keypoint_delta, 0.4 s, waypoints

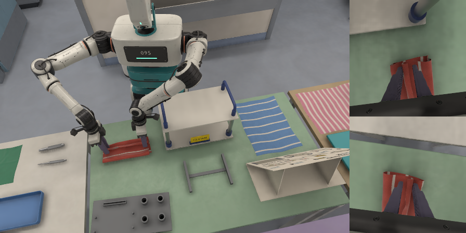R -422 1117 598, 13 98 -12, -18 14 97, 26. L -221 1117 634, -1 99 -14, 18 -14 -97, 26. Base. Camera 1142, -4 81 58, 100 5 0

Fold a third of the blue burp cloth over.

R498500516 L497500515 B500500500
